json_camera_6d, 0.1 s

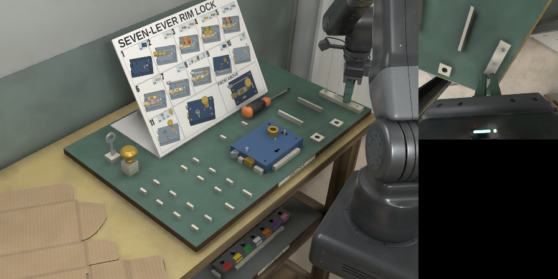R 383 -119 1523, -2 79 61, 22 -59 78, 8. Base. Camera 1694, 2 -79 -61
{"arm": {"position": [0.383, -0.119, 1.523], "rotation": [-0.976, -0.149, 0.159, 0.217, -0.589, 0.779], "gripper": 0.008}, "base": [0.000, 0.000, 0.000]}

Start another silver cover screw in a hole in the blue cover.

{"arm": {"position": [0.381, -0.134, 1.509], "rotation": [-0.981, -0.133, 0.139, 0.191, -0.591, 0.784], "gripper": 0.000}, "base": [0.000, 0.000, 0.000]}
